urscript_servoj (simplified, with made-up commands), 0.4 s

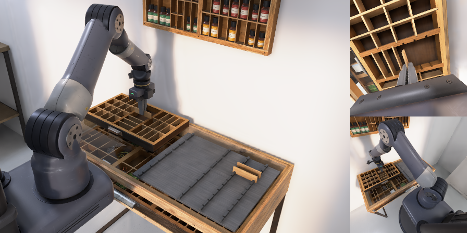R joints -18 60 66 0 54 -71, 589 173 60, 0 -1 -100, 100 -1 0, 3. Torso joints 506. Base. Camera -343 -670 780, 70 50 -51, 60 -80 3
servoj([-0.3186, 1.0437, 1.1484, -0.0080, 0.9488, -1.2404])
rq_move(249)
set_torso([0.506])
set_base([0.000, 0.000, 0.0000])

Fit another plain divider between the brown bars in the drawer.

servoj([-0.3405, 1.0676, 1.1124, -0.0051, 0.9581, -1.2207])
rq_move(255)
set_base([0.000, 0.000, -0.0004])
